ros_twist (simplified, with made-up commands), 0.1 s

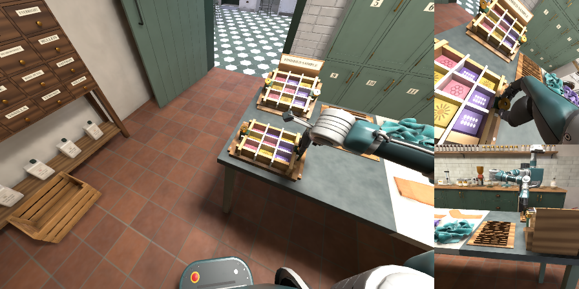R 455 -362 88, -1 1 -100, 77 -64 -1, 21, tips 15 29 124, 24 64 126, 7 65 125, -10 43 56, -22 42 51. Base. Camera 128 -13 554, 63 -6 -78, -10 -99 0

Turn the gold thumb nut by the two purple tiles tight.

twist: {linear: {x: 0.000, y: 0.003, z: 0.003}, angular: {x: -0.03, y: -0.03, z: -0.72}}
gripper: {position: 0.006}
thumb: {thumb_x: 0.000, thumb_y: 0.000, thumb_z: 0.000}
index: {index_x: 0.000, index_y: 0.000, index_z: 0.000}
middle: {middle_x: 0.000, middle_y: 0.000, middle_z: 0.000}
ring: {ring_x: 0.000, ring_y: 0.000, ring_z: 0.000}
little: {little_x: 0.000, little_y: 0.000, little_z: 0.000}
cmd_vel: {linear: {x: 0.000, y: 0.000}, angular: {z: 0.00}}
